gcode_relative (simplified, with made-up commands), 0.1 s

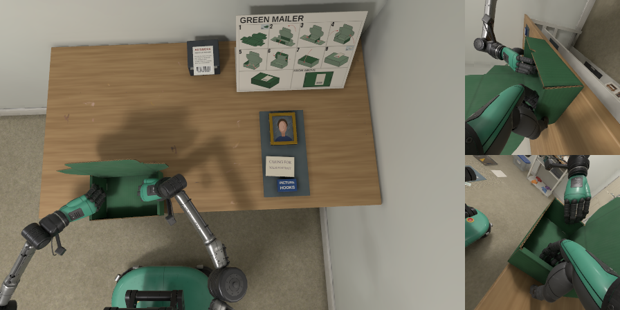R 577 -88 820, 1 -5 -100, -7 100 -5, 58, tips 15 10 124, 22 82 126, 3 84 126, -12 83 121, -27 85 109. L 584 133 850, 67 8 -74, -14 99 -2, 14, tips 13 -38 122, 20 -67 125, 4 -65 124, -12 -62 121, -27 -65 109. Base. Camera 526 -355 1928, 18 0 -98, 0 -100 0

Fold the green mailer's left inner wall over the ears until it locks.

T1 G91 G1 X0.0 Y0.0 Z0.0 A0.0 B0.0 C0.0 S58.8
T2 G91 G1 X0.0 Y0.0 Z0.0 A0.0 B0.0 C0.0 S15.3
T2 M100 (thumb) 0.3 1.2 0.3
T2 M100 (index) -0.1 -1.1 0.3
T2 M100 (little) 0.0 -1.0 0.0
